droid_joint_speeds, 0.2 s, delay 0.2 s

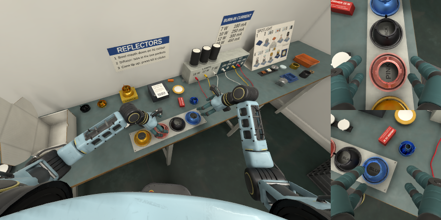R joints 17 15 -4 98 38 -90 52, 541 -188 921, 34 40 -85, 76 -65 0, 74, tips 19 -45 131, 19 45 131, -19 45 131, -19 -45 131. L joints 19 35 -45 109 48 -65 71, 439 53 866, 23 -50 -84, -91 -42 -1, 86, tips 19 51 131, 19 -51 131, -19 -51 131, -19 51 131. Torso joints 766. Base. Camera 126 5 1456, 58 4 -82, 7 -100 0

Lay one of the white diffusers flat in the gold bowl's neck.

[0.00, 0.00, 0.00, 0.00, 0.00, 0.00, 0.00, 0.34, 0.000, 0.000, 0.000, 0.000, 0.000, 0.000, 0.000, 0.000, 0.000, 0.000, 0.000, 0.000, -0.21, 0.25, 0.31, 0.26, -0.18, -0.10, 0.60, 0.45, 0.000, -0.005, 0.000, 0.000, 0.020, 0.002, 0.000, 0.018, 0.001, 0.000, -0.016, 0.000, 0.000, 0.000, 0.000, 0.00]
